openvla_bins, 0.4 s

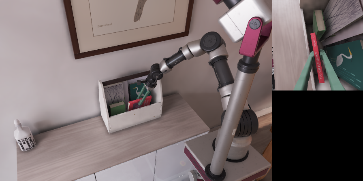R 23 68 1474, -37 68 64, -40 -73 55, 14. Camera 1178, 0 -77 -64

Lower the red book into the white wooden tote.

123 156 171 121 129 126 3
